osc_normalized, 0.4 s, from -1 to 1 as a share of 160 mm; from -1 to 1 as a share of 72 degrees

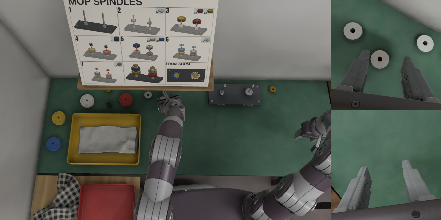R 319 -419 131, -1 0 -100, 26 96 0, 49. L 554 114 49, 58 14 -80, 23 -97 0, 50. Base. Camera 79 144 1287, 32 -2 -95, -8 -100 -1

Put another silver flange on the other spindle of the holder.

[0.000, 0.000, 0.000, 0.000, 0.000, 0.000, -0.05, 0.066, 0.058, -0.025, 0.000, -0.005, 0.009, -0.06, 0.000, 0.000, 0.000]
